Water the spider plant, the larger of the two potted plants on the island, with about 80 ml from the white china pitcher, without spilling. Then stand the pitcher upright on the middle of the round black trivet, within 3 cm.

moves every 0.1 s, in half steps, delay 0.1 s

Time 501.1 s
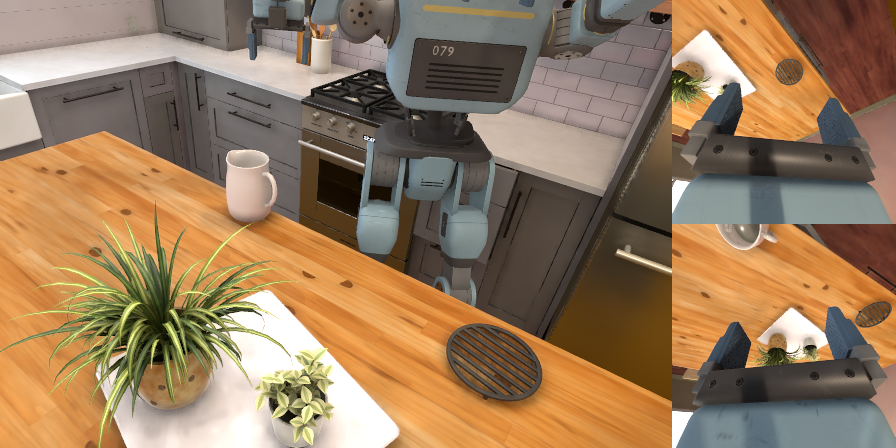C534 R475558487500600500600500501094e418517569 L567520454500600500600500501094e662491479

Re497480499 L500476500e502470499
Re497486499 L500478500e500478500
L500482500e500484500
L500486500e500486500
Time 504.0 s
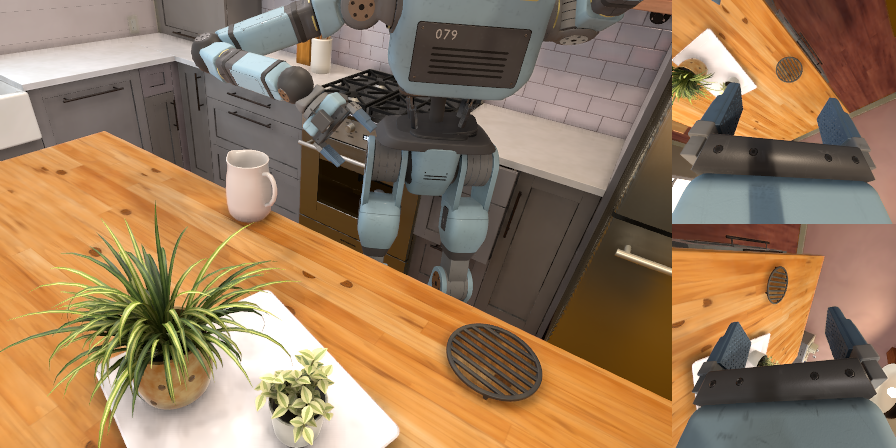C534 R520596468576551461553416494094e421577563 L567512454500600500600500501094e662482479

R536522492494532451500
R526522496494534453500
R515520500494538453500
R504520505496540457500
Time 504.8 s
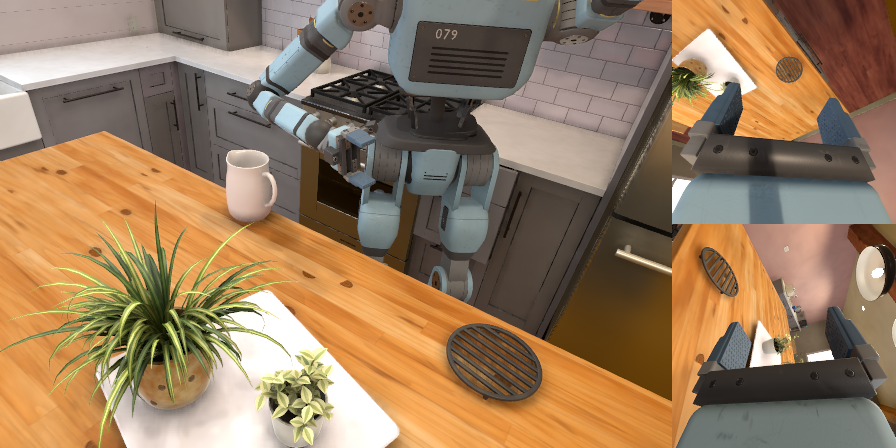C534 R525606469556496417483402493094e451614594 L567512454500600500600500501094e662482479

R467526526498546468500e591526585
R466524533498544473500e593518579
R463526536501544474500
R462526541499542477500
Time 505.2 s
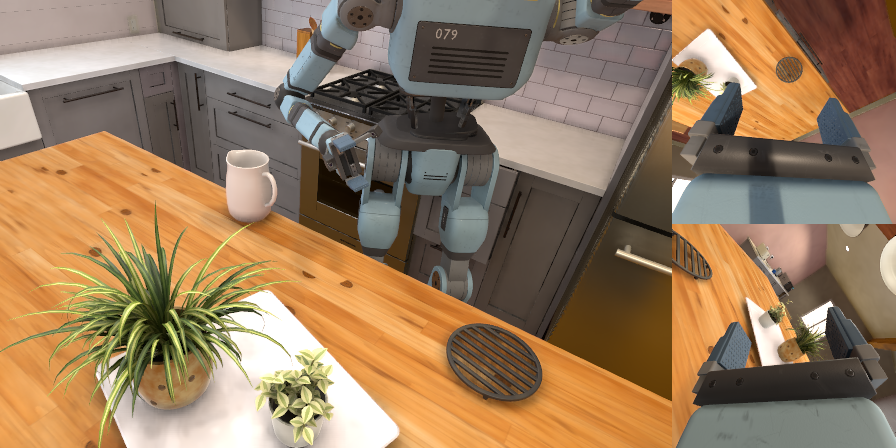C534 R518611475522485404460409505094e470619612 L567512454500600500600500501094e662482479

R464524544499540481500e579494564
R466524545500538485500
R468520545501536487500
R470518544499532487500
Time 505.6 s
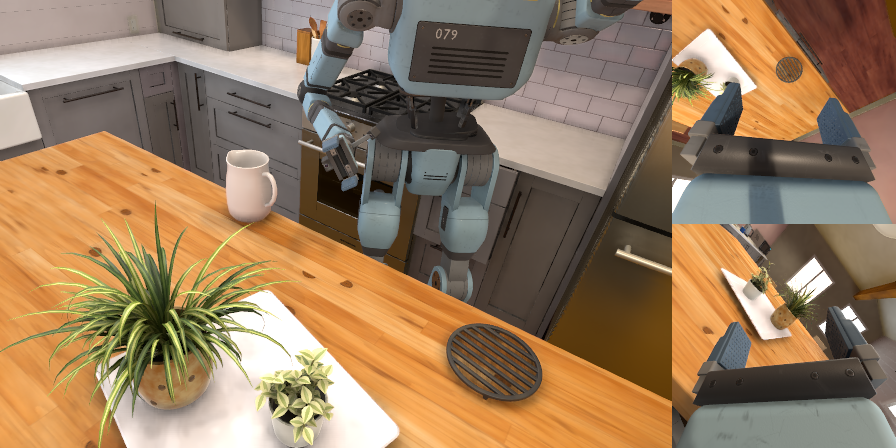C534 R510617485491484402451415518094e488619626 L567512454500600500600500501094e662482479

R474516543500530489500
R479516538502526493500e560488532
R483512533500522496500e553488526
R487508527500518496500
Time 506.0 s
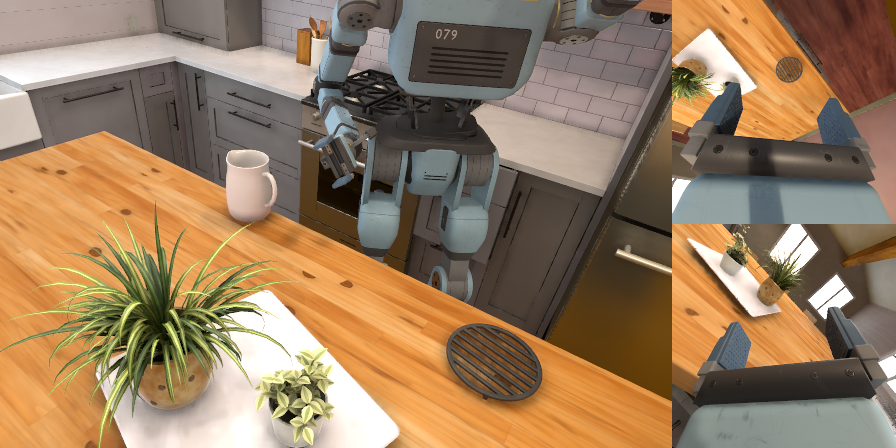C534 R504620494469486406450418529094e501615635 L567512454500600500600500501094e662482479

R489506521500514496500
R493504516499510498500
R497502508
hold
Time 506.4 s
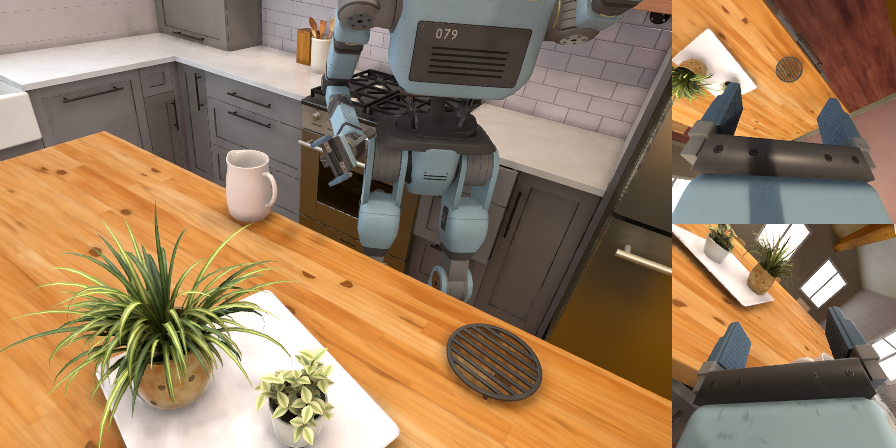C534 R502621498460487409451419534094e508613638 L567512454500600500600500501094e662482479

hold
R500500500
R497500499499502498500
R494502496497506497500
R491502493491512495500
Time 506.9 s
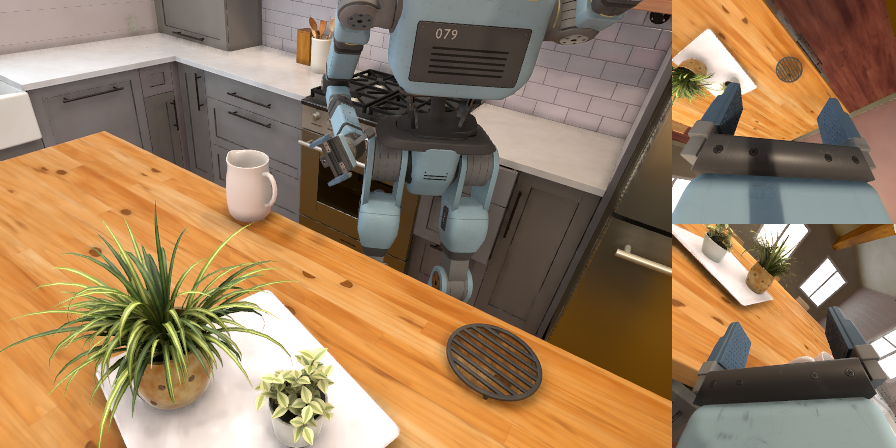C534 R502621498459486410451420535094e508613638 L567512454500600500600500501094e662482479

R487502490486518492500
R482502486484522491500
R479502485481526490500
R478504487478528487500
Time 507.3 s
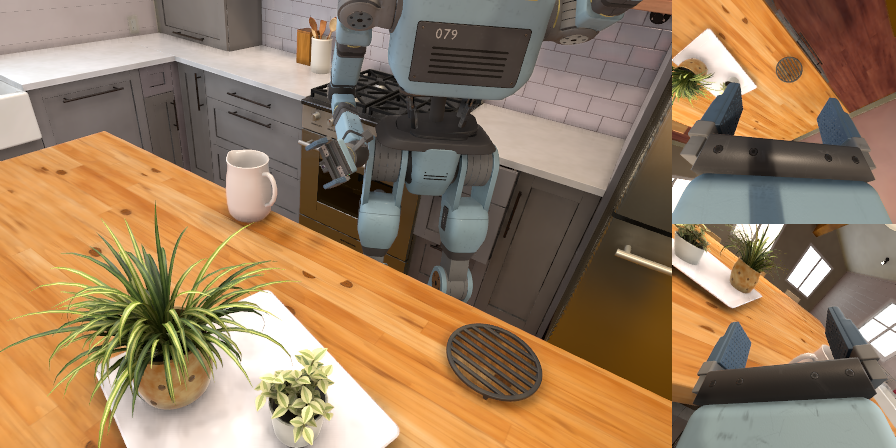C534 R498622496445480419452427550094e513618633 L567512454500600500600500501094e662482479

R477504490478528487500
R477506490480528488500
R479506491480528488500
R480506493478528487500e511530451
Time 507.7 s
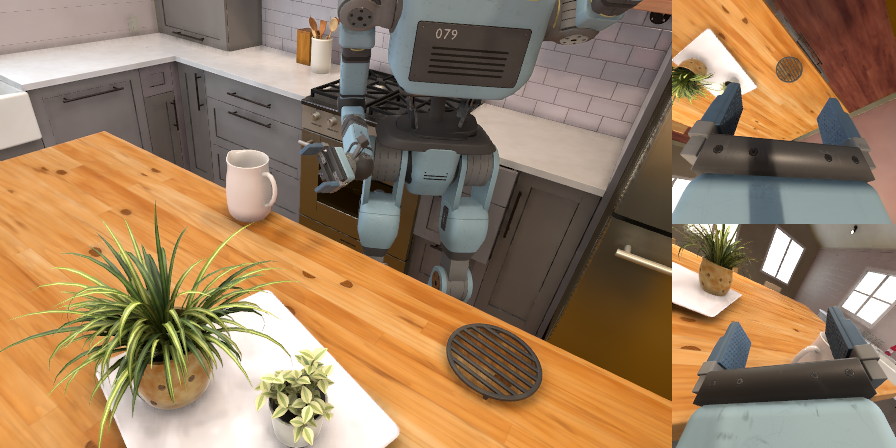C534 R493623493428474436459442570094e522626624 L567512454500600500600500501094e662482479

R478508494478528487492e498528451
R477510496480528488500e504526451
R478510498480528488488e509524451
R478508500478528487500e507524452
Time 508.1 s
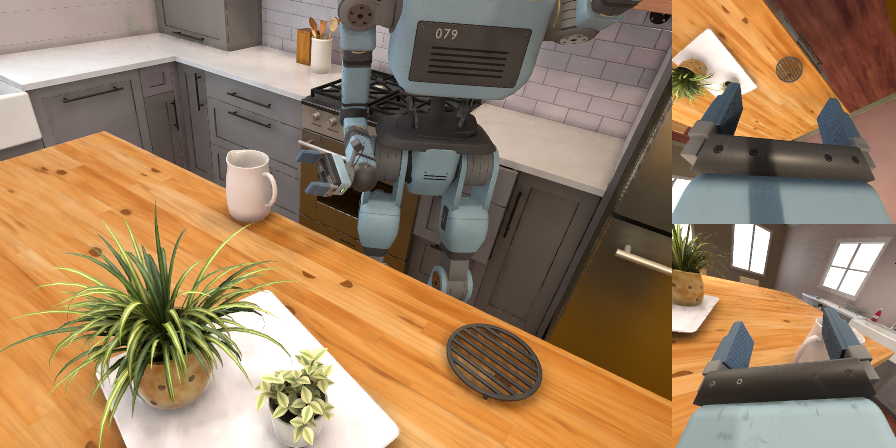C534 R488625492414473458471458586078e525632613 L567512454500600500600500501094e662482479

R481510501478528487492e503522452
R481512501480528488500e498520451
R480512504480528488492e499516453
R481512505478528487500e499514453
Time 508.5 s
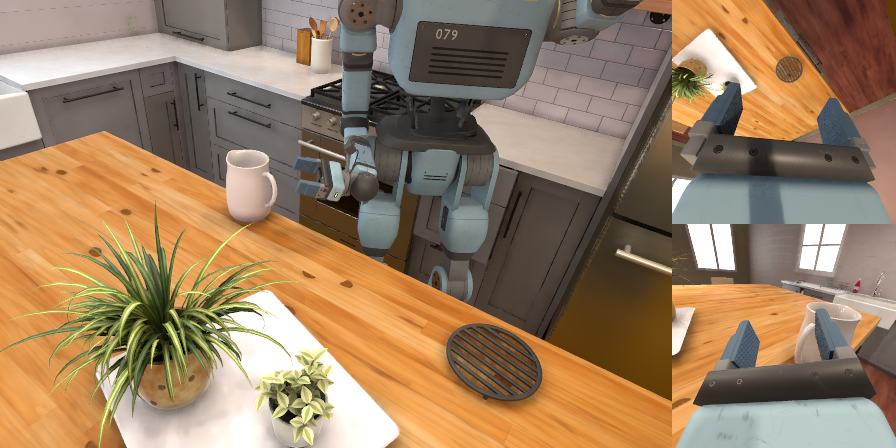C534 R484627492405476481488474596062e525636603 L567512454500600500600500501094e662482479

R481514505478528487500e495514455
R481514507480528488500e502514456
R484514508480528488500e504512460
R486512508483524489500e506508465
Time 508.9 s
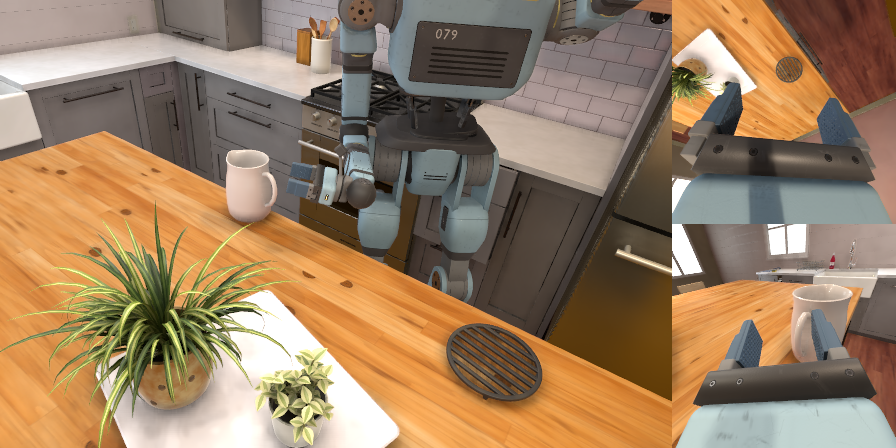C534 R480630494401484506507491599062e525640593 L567512454500600500600500501094e662482479

R488510507486518491500e511504472
R491506506489512494500e502504482
R495504504494508496500e489502489
R498502501497504499500
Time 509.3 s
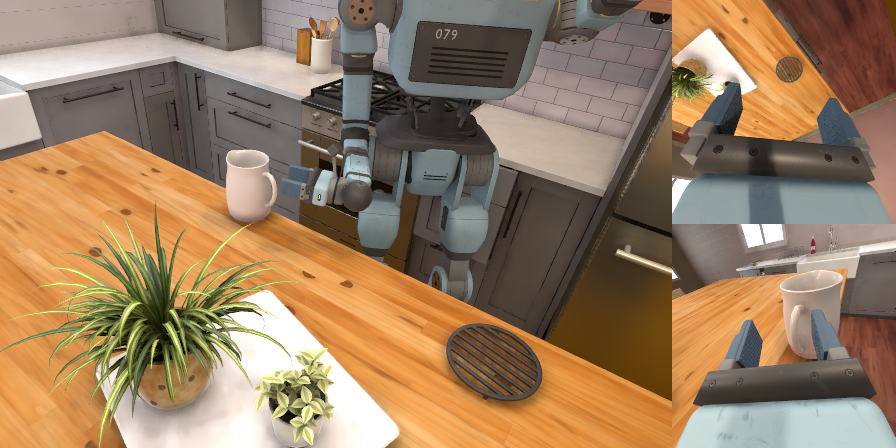C534 R478632495402491519519500598062e526641587 L567512454500600500600500501094e662482479

hold
hold
hold
R498502501500504500478
R496504501500508500500
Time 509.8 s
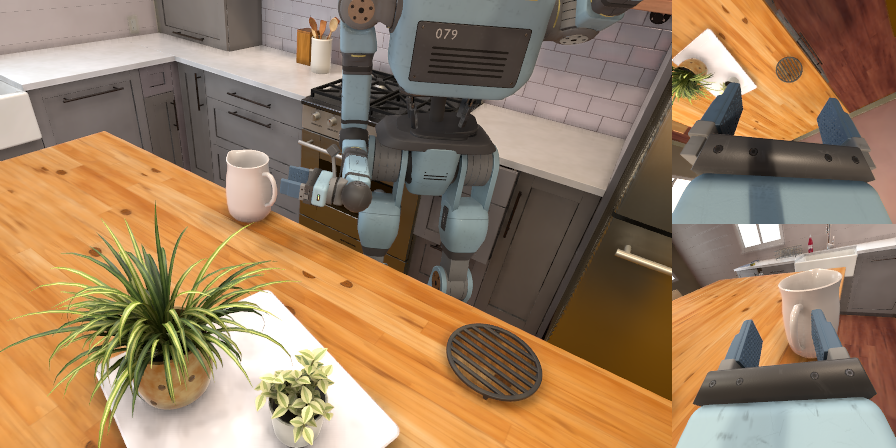C534 R477632495402491520520500598062e525641586 L567512454500600500600500501094e662482479

R494508502501512502500
R490512502501518502500
R484514504501526504500e502506463
R481514507503530503500e487506460
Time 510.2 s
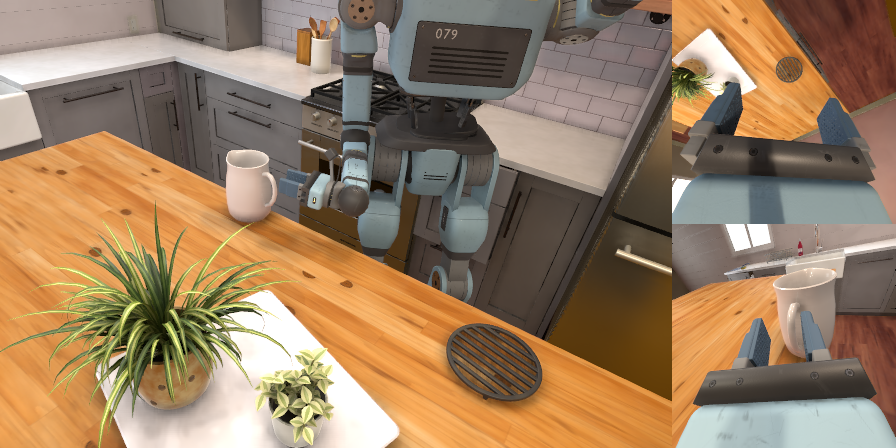C534 R476634496405490530530500596040e526642582 L567512454500600500600500501094e662482479

R480514508503530503500e483506462
R478512509501528502500
R474510517501524502500
R471508520501520502500
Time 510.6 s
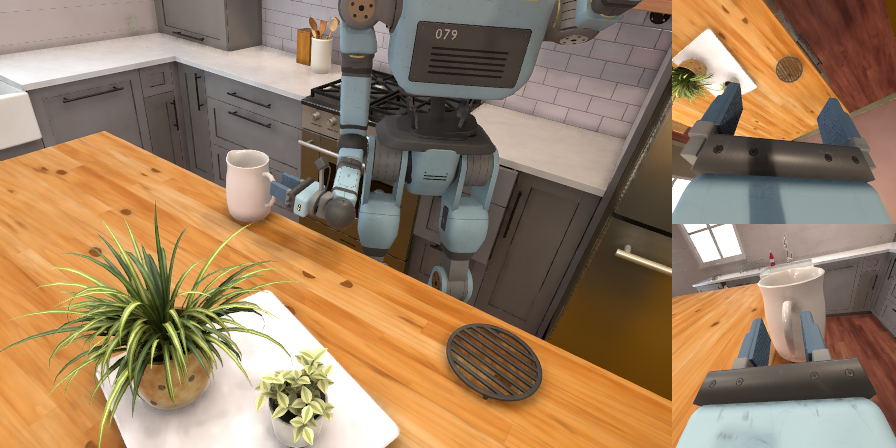C534 R471637498415487552552500585040e524643573 L567512454500600500600500501094e662482479

R472506522501512502500e506500498
R473506519e507498508
R480504514
R488502509
